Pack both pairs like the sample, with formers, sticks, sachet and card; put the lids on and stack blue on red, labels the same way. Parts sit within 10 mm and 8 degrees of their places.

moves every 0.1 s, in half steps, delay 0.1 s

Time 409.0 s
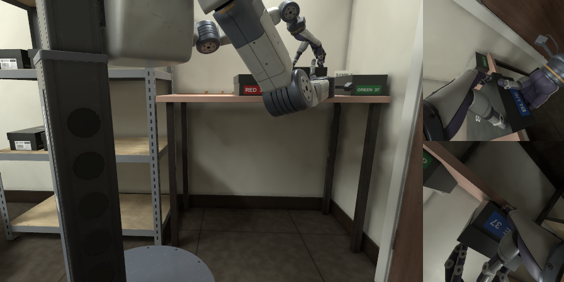C513 R600487511502434575501575566096t515464607i521634604m504635605r487633603l469625583e545505394 L597476506501594534400502497096t512512623i519394624m504394625r487393622l472396602e494452501

R500402503i500494505m500493504r500497502 L498426496t505500500e510444497
R499404502i500493505m500492504e519480501 L498428496t506500500i503501500e504436498
R499410502i500493505r501497502e536470494 L498434496t507499501e502436497
R498426503i500492506m499491505r501496502e536470494 L497450498t507499501i503501501e501450496
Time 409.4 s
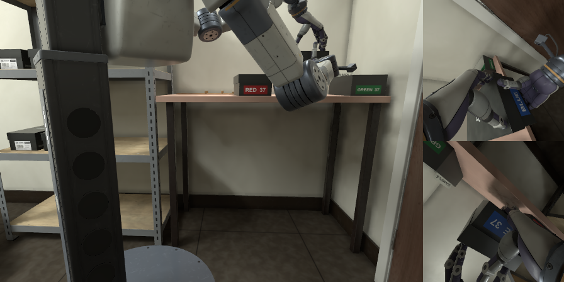C513 R599471511502435576501576565096t515464607i521633605m504634606r487632603l469625583e551501391 L597460505501594534400502497096t512513622i520393624m504394625r487393622l472396602e495441500

R502448501m499491505 L498474499t508498501i503502501e501472498
R502472501504500501500i500492506m500491506r500497502 L500498497t508499501e500494500
Ri500491505m500490505 L498510499e498504503
Ri500491505m500490505r500498502 Lt507498501
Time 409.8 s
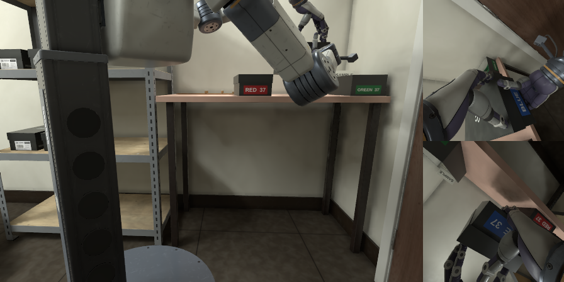C513 R599464511501434575502575566096t515464607i521632606m504633607r487631604l469626583e556497389 L597454505501594534400502497096t514513623i521394624m504394625r487393622l472396602e495434499

hold
R499488502i500492506
Rm500490505 Lt506498501
Rl501499501
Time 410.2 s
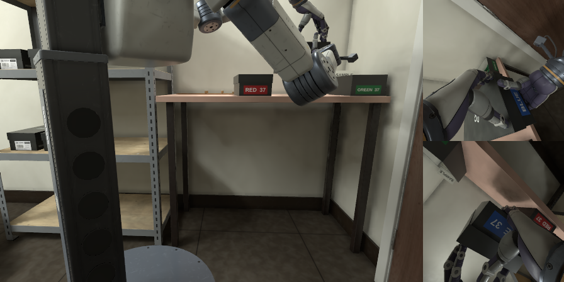C513 R599464511501434575502575566096t515464607i521631606m504632607r487630605l469626583e556497390 L597453505501594534400502497096t515513623i522394624m504394625r487393622l472396602e495433499

Ri500491505 Lt506497501i501504501
Rm500490505 Li501505501
Ri501491505l501499502 Li501506502
Rr501499501l501498502 Li500509503
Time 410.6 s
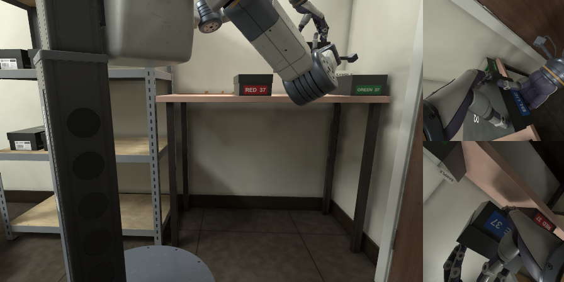C513 R599464511501434575502575566096t515464607i521630607m504631608r487630605l469625583e556497390 L597453505501594534400502497096t516514623i522394623m504394625r487393622l472396602e495433499

Rr501500500l500499501 Lt505496501i500511503
Lt505496501i500510503
Rl499502497 L497516500500498503500t505495501i500511503
Rr500501500l499503496 Li500511503
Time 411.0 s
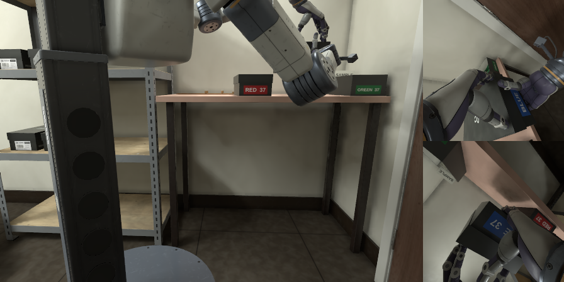C513 R599464511501434575502575566096t515464607i521630607m504631608r488630605l470623586e556497390 L597453505502594534400503498096t515514622i521395624m504394625r487393622l472396602e495433499

Rr499501499 Lt505494502i500511503
Rl500502498 Lt505493502i500512503
Rl500502498
Ri501492506m501490505 Lt505495501i501511502
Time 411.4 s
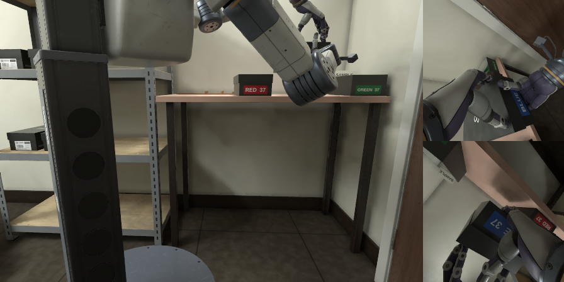C513 R599464511501434575502575566096t515464607i521630607m504631608r487631604l469625583e556497390 L598453505501594534400502497096t515513622i521397625m504394625r487393622l472396602e495433499

hold
Li501510502
Li501511503
Li501511503
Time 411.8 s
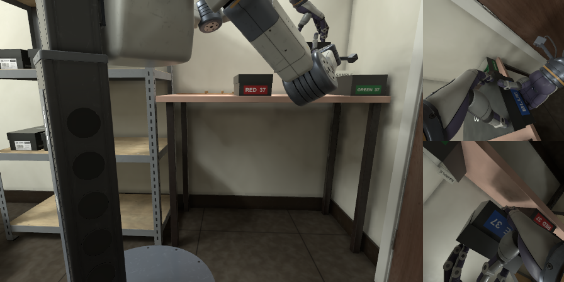C513 R600465511501434575502575566096t515464607i522631607m504631608r487631604l469626582e556497390 L597453505501594534400502497096t515512622i521399625m504394625r487393622l472396602e495433499

Ri500491506l500499500 Li501509502
Rm500489504 Li501508501
Li501506501
Ri500490505m499489504l500501498
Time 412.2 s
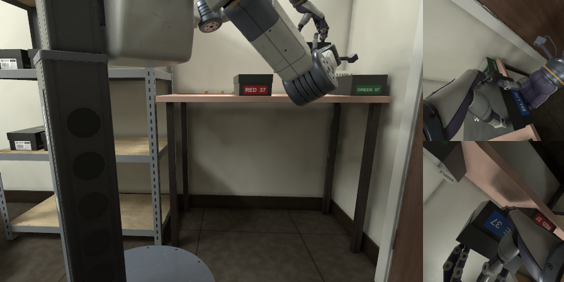C513 R600465511501434575502575566096t515464607i521630607m504631608r487631604l470624584e556497390 L597453505501594534400502497096t515512622i521401626m504394625r487393622l472396602e495433499

Lt505496501i501505501
Rl499502497
Rl499502496
Ri500491506l499503496
Rm500489505l499503495
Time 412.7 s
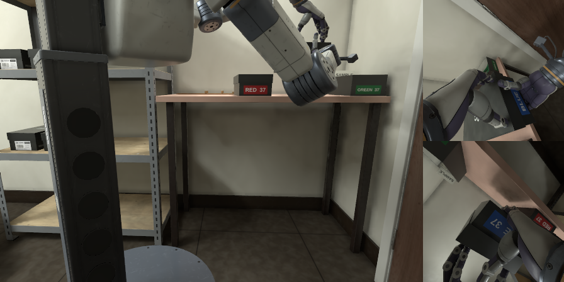C513 R600465511501434575502575566096t515464607i521630606m504630608r487631604l469625584e556497390 L597453505500594534400502497096t515512622i521402626m504394625r487393622l472396602e495433499

Rl499502495
R496486502 L493516503
R473486503i500490506l500501498 L472516505
R447486506 L445518508500498500500
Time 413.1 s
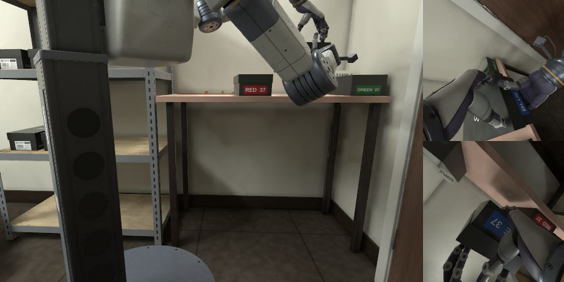C513 R599464511501434575502575566096t515464607i521630607m504631608r487631604l469626581e556497390 L597453505501594534400502497096t515511622i521401626m504394625r487393622l472396602e495433499

R421488510 L420520512
R410486512l499501497 L409518511t504496501
R404488511503498502500l499501497 L404520511i501506501
R407488510l499502496 L407520510
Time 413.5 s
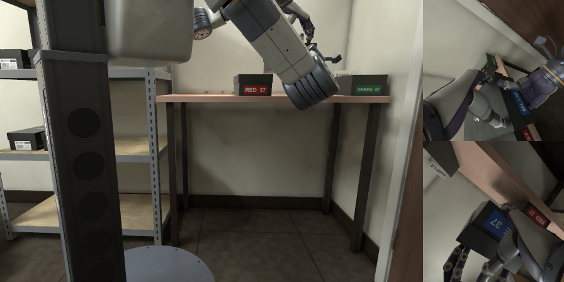C513 R584465513501434575502575566096t515464607i521630607m504630608r487631604l469626582e555499386 L582454507501594535400503497096t515512622i521402626m504394625r487393622l472396602e485437511

R407488510i499490506m499489505l499502496 L407518510t504496501
R406486512504498501500 L405518509e429518552
R405486509 L405518509499498502500
R407488510 L407518510
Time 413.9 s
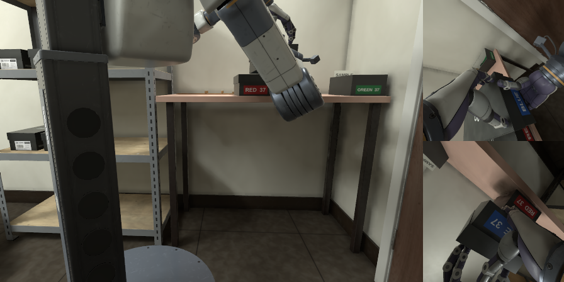C513 R566466514500434576501575566096t515464607i521630607m504630608r487631604l469627581e548505387 L564454508501594535400503496096t515512622i521402626m504394625r487393622l472396602e472441522

R421488508i500490507 L420518509i501506502
R437488506 L437518506i501507502
R462494502 L462518502
R482504502 Li501506501
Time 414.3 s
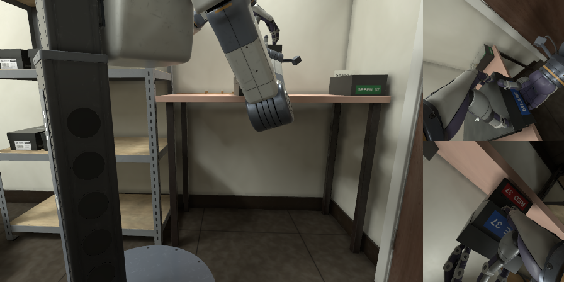C513 R552466516500434575501575566096t515464607i521630607m504630608r487631604l469627581e534513391 L549455510501594534400503496096t515512622i521403627m504394625r487393622l472396602e460443529

R496512502 Li502505501
R499520502i500490506 Li501504501
R500524500m500490505 L497508500i501502500
R498528499l500500499 Li501501500
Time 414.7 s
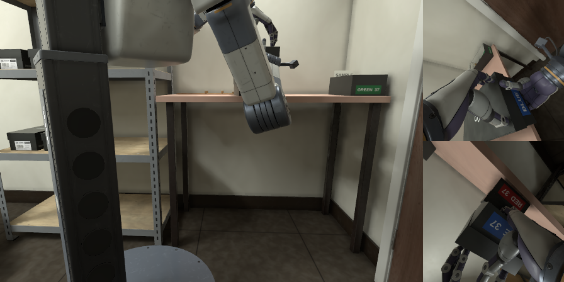C513 R551469516500434575501575566096t515464607i521627609m503627610r487631604l469626581e533514390 L549456510501594534400502496095t518509623i521404627m504394625r487393622l472396602e458444530

R500522500i501495503m501494503l500499501 Lt498502500i501499499
Ri501498501m501497501l500499501 Lt497503500i500496499
Ri501501499m501501500 Lt497503500i499492498
Ri500504497m500503498 Lt498502500i499493499
